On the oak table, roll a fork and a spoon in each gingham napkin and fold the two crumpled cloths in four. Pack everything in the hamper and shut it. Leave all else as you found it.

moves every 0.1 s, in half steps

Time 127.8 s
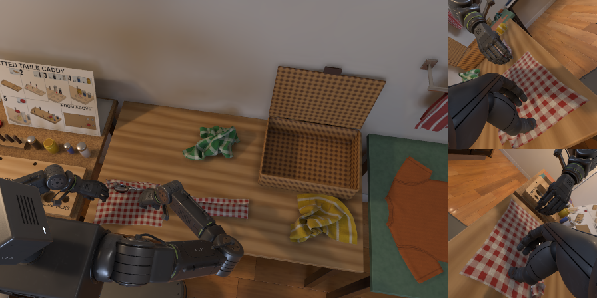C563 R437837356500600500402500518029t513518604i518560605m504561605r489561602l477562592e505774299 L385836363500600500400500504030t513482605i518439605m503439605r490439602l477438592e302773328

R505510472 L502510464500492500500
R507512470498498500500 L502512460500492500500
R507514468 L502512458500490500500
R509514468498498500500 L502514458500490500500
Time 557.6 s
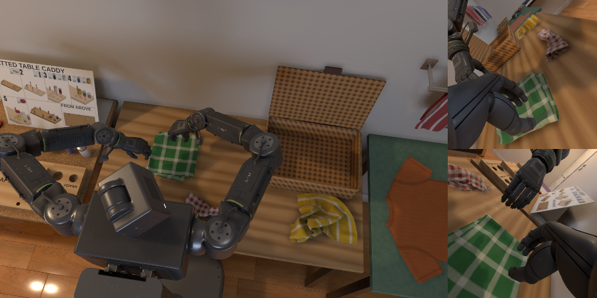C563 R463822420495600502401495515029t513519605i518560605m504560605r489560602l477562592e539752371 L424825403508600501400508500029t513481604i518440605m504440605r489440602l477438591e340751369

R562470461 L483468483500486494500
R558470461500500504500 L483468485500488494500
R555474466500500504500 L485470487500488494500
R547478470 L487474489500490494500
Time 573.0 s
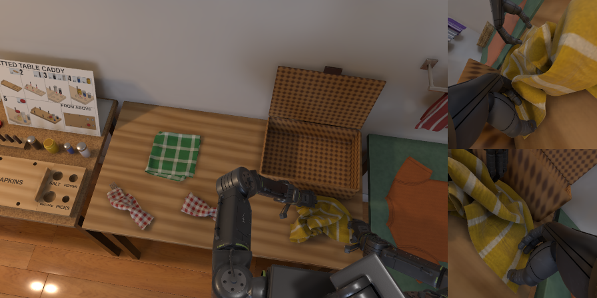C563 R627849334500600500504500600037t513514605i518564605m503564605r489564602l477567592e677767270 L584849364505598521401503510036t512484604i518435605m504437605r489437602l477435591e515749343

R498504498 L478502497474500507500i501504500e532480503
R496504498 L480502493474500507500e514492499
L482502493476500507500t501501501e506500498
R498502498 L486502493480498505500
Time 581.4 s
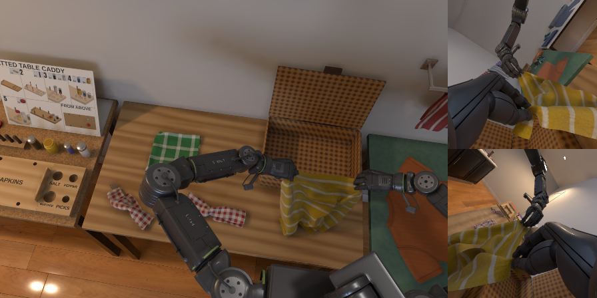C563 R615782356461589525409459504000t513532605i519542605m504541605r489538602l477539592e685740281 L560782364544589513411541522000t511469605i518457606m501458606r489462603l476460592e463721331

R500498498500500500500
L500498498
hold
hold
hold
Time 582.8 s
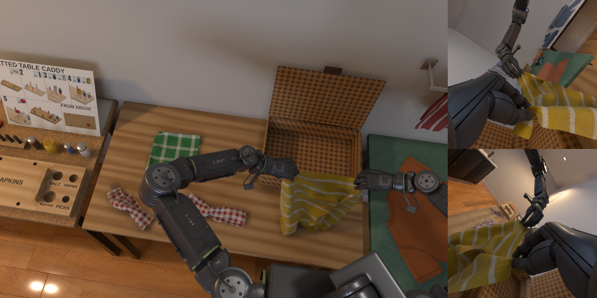C563 R615781356461589525409459504000t513532605i519542605m504541605r489538602l477539592e685738281 L561781364544589513411541521000t511469605i518457606m501458606r489462603l476460592e463720331

R498442496e500450502 L498442498e500450500
R500434496e500444502 L498434498e502440500
R500434496e500442502 L500436498e502442502
R500440498e498444502 L500440498e502444502
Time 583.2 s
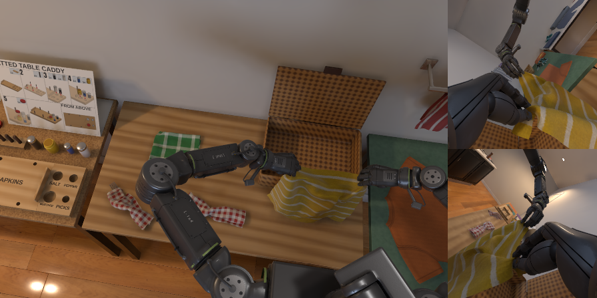C563 R615772356461589525409459504000t513532605i519542605m504541605r489538602l477539592e685730281 L560772364544589513411541521000t511469605i518458606m501458606r489462603l476460592e463711331

R500442498e498444504 L500442498e502444502
R498442498e498444504 L498442498e502444502
R498442498e498444504 L498442496e502444502
R498440498e498444504 L498442496e502444502
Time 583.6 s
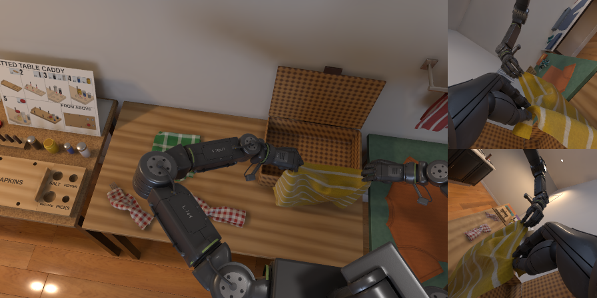C563 R615762356461589525409459504000t513532605i519542605m504541605r489538602l477539592e685720281 L560763364544589513411541521000t511469605i518458606m501458606r489462603l476460592e463702331

R498442498e498444504 L500442496e502446502
R500452498e498448504 L500452498e504452504
R500468498e498460504 L500466498e504466504
Le504482504
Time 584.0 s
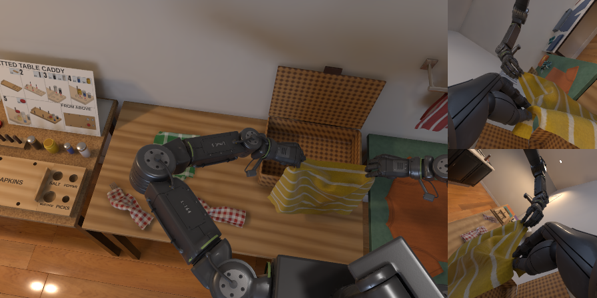C563 R615755356461589525409459504000t513532605i519542605m504541605r489538602l477539592e685712281 L561755364544589513411541521000t511469605i518457606m501458606r489462603l476460592e463694331

hold
L498498498
hold
R498496496
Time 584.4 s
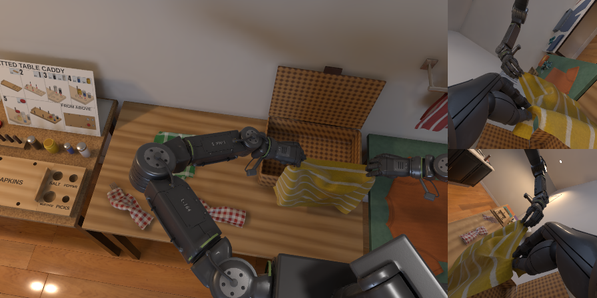C563 R615754356461589525409459504000t513532605i519542605m504541605r489538602l477539592e685711281 L561754364544589513411541521000t511469605i518458606m501458606r489462603l476460592e463693331

hold
hold
hold
hold
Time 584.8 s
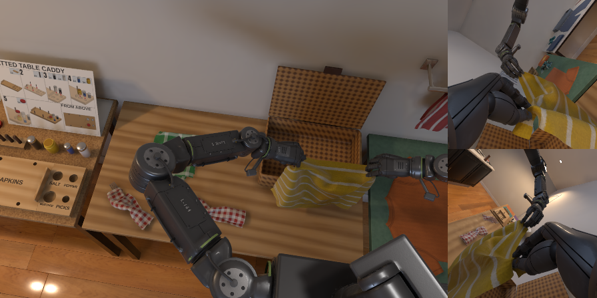C563 R615754356461589525409459504000t513532605i519542605m504541605r489538602l477539592e685710281 L560754364544589513411541521000t511469605i518457606m501458606r489462603l476460592e463693331

hold
hold
hold
hold
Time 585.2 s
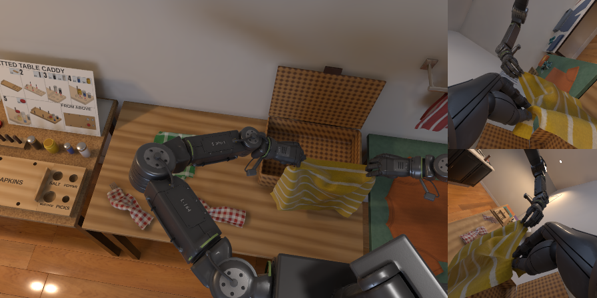C563 R615754356461589525409459504000t513532605i519542605m504541605r489538602l477539592e685710281 L560754364544589513411541521000t511469605i518457606m501458606r489462603l476460592e463693331

hold
hold
hold
hold
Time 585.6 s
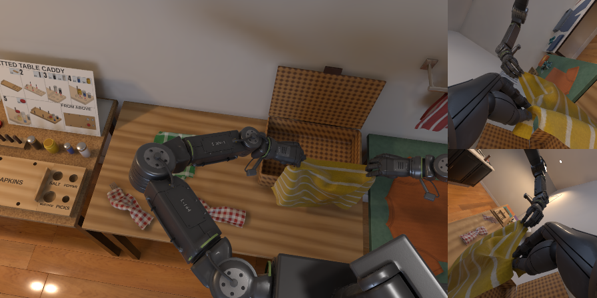C563 R615754356461589525409459504000t513532605i519542605m504541605r489538602l477539592e685710281 L560754364544589513411541521000t511469605i518458606m501458606r489462603l476460592e463693331

hold
hold
hold
hold
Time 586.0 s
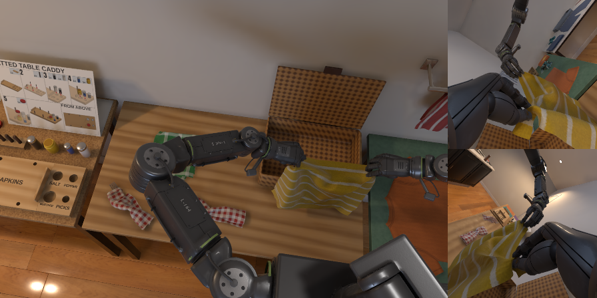C563 R615754356461589525409459504000t513532605i519542605m504541605r489538602l477539592e685710281 L560754364544589513411541521000t511469605i518457606m501458606r489462603l476460592e463693331

hold
hold
hold
hold
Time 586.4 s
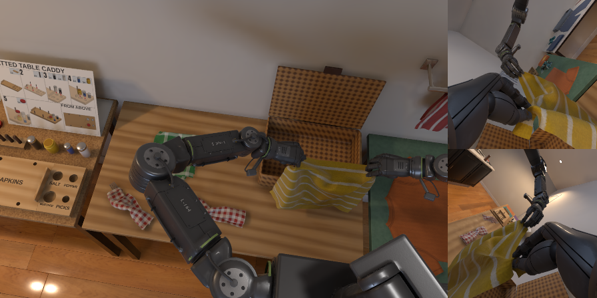C563 R615754356461589525409459504000t513532605i519542605m504541605r489538602l477539592e685710281 L560754364544589513411541521000t511469605i518458606m501458606r489462603l476460592e463693331

hold
hold
hold
hold
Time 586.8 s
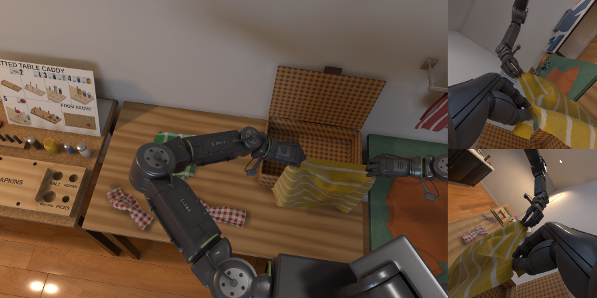C563 R615754356461589525409459504000t513532605i519542605m504541605r489538602l477539592e685710281 L560754364544589513411541521000t511469605i518458606m501458606r489462603l476460592e463693331

hold
hold
hold
hold
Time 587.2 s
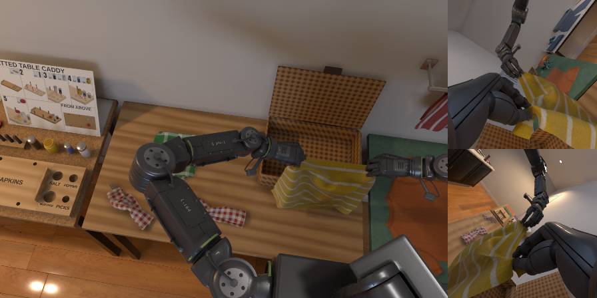C563 R615754356461589525409459504000t513532605i519542605m504541605r489538602l477539592e685710281 L560754364544589513411541521000t511469605i518457606m501458606r489462603l476460592e463693331

hold
hold
hold
hold
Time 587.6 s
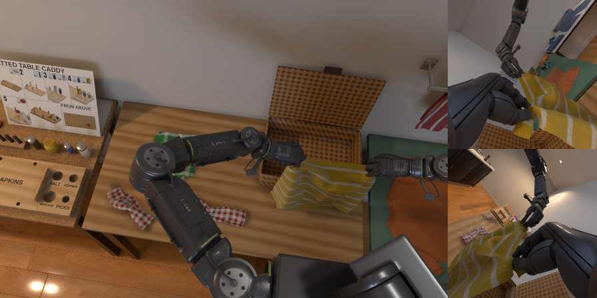C563 R615754356461589525409459504000t513532605i519542605m504541605r489538602l477539592e685710281 L560754364544589513411541521000t511469605i518457606m501458606r489462603l476460592e463693331

hold
hold
hold
hold
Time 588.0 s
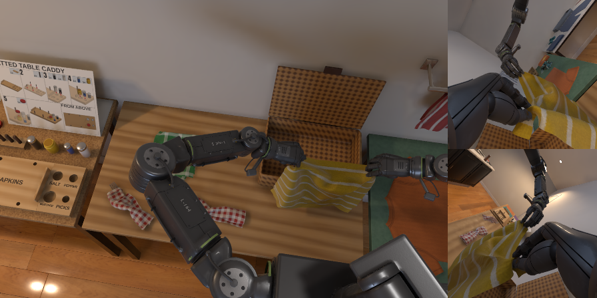C563 R615754356461589525409459504000t513532605i519542605m504541605r489538602l477539592e685710281 L560754364544589513411541521000t511469605i518457606m501458606r489462603l476460592e463693331

hold
hold
hold
hold
hold
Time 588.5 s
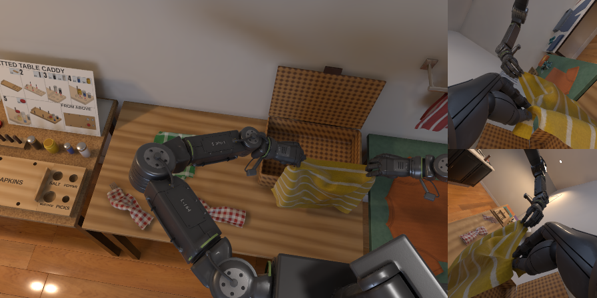C563 R615754356461589525409459504000t513532605i519542605m504541605r489538602l477539592e685710281 L560754364544589513411541521000t511469605i518457606m501458606r489462603l476460592e463693331

hold
hold
hold
hold
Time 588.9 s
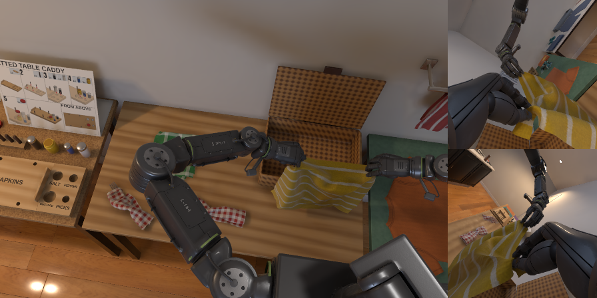C563 R615754356461589525409459504000t513532605i519542605m504541605r489538602l477539592e685710281 L560754364544589513411541521000t511469605i518458606m501458606r489462603l476460592e463693331

hold
hold
hold
hold
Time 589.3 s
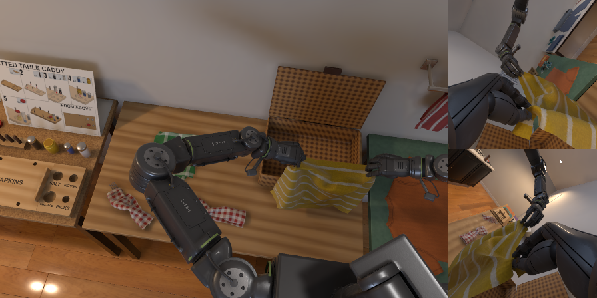C563 R615754356461589525409459504000t513532605i519542605m504541605r489538602l477539592e685710281 L560754364544589513411541521000t511469605i518457606m501458606r489462603l476460592e463693331

hold
hold
hold
hold
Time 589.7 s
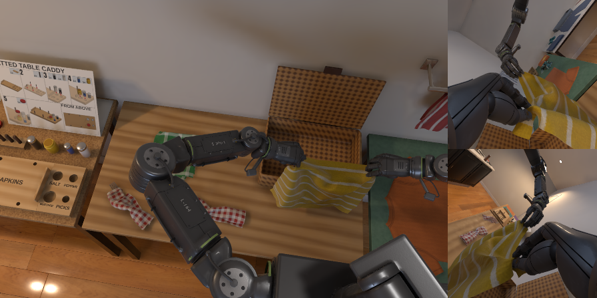C563 R615754356461589525409459504000t513532605i519542605m504541605r489538602l477539592e685710281 L560754364544589513411541521000t511469605i518458606m501458606r489462603l476460592e463693331

hold
hold
hold
hold
hold
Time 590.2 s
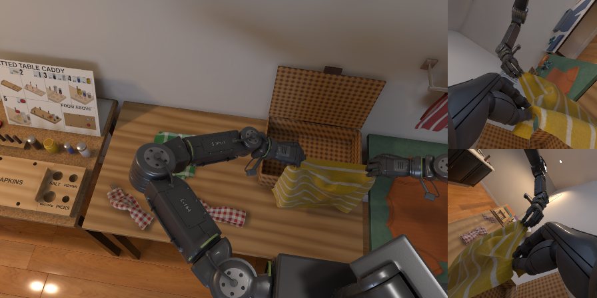C563 R615754356461589525409459504000t513532605i519542605m504541605r489538602l477539592e685710281 L560754364544589513411541521000t511469605i518458606m501458606r489462603l476460592e463693331

hold
hold
hold
hold
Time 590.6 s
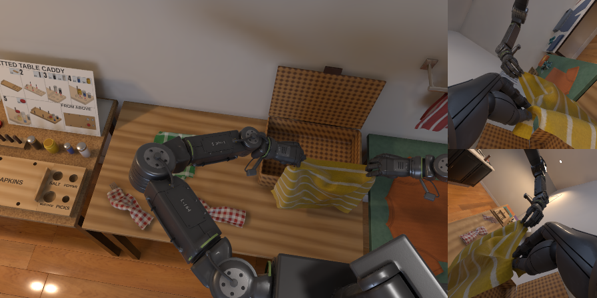C563 R615754356461589525409459504000t513532605i519542605m504541605r489538602l477539592e685710281 L560754364544589513411541521000t511469605i518457606m501458606r489462603l476460592e463693331

hold
hold
hold
R500502502 L498502500
R502506504 L498506504502500500500
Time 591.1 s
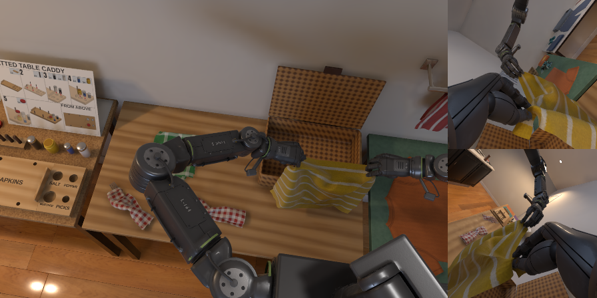C563 R615754356461589525409459504000t513532605i519542605m504541605r489538602l477539592e685710281 L560754364544589513411541521000t511469605i518458606m501458606r489462603l476460592e463693331

R502512508502500498500 L498512510
R503516512 L501514514
R503518514504500498500 L501516514502500502500
R505518514 L499518514504500502500
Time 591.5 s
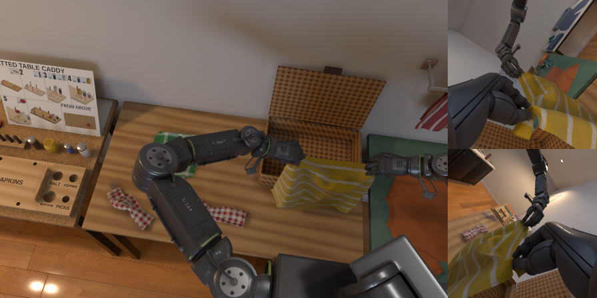C563 R616757359462589526409460504000t513532605i519542605m504541605r489538602l477539592e684712283 L561757367544589514411540522000t511469605i518457606m501458606r489462603l476460592e464695332

R505518514502500498500 L499518514
R505518514502500496500 L499518514504500502500
R503518514502502496500 L501518514
R503518514504502496500 L501518514504500502500
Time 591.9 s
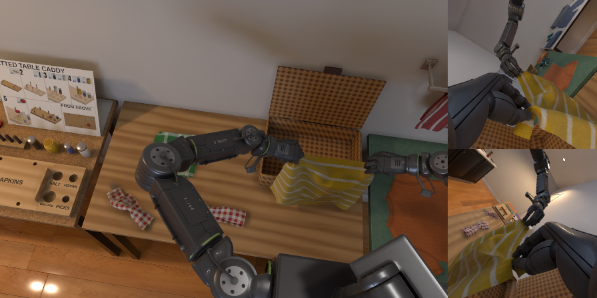C563 R617760361464589527408461504000t513532605i519542605m504541605r489538602l477539592e683713285 L561760369543589515411539523000t511469605i518458606m501458606r489462603l476460592e466697333

R503518514 L501518516
R503518514502500496500 L501520514504498502500
R503518512502500496500 L501520514502498504500
R503520512502502496500 L501520514502498504500
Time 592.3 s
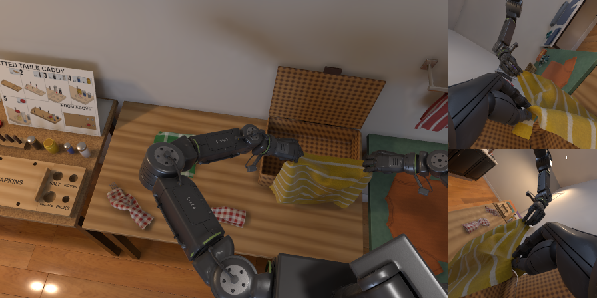C563 R617763364465590528407463504000t513532605i519542605m504541605r489538602l477539592e682715286 L561763372542589517410538523000t511469605i518458606m501458606r489462603l476460592e467699335

R501520512502502494500 L501520512502498504500
R501520512 L501520512502498504500
R501518512502500494500 L500518510502498504500
R500516510 L500516510502500504500
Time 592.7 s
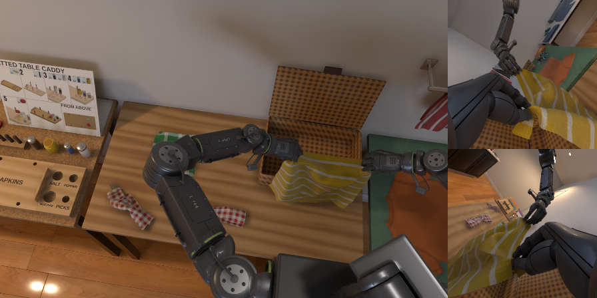C563 R618766366468590529406465504000t513532605i519542605m504541605r489538602l477539592e681716288 L561767374540590518409535522000t511469605i518458606m501458606r489462603l476460592e470700336

R500514510502502496500 L500514508502500504500
R498510506 L500512506502500504500
hold
R500502500
